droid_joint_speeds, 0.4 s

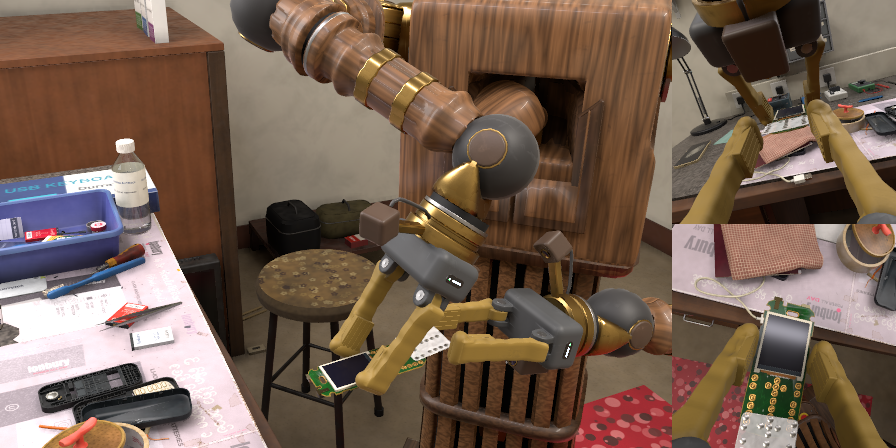R joints 109 4 64 85 -100 -87 -56, 550 -61 147, 42 -41 -81, -70 -71 -1, 42. L joints 14 22 142 115 -161 -8 -173, 486 1 150, 70 -69 20, -70 -71 -1, 39. Torso joints 318. Camera 1054 120 521, -84 -35 -41, -38 93 0

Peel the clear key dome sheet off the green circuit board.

[0.00, 0.00, 0.00, 0.00, 0.00, 0.00, 0.00, 0.68, -0.15, 0.08, 0.02, -0.02, -0.01, 0.41, -0.03, 0.71, 0.000]
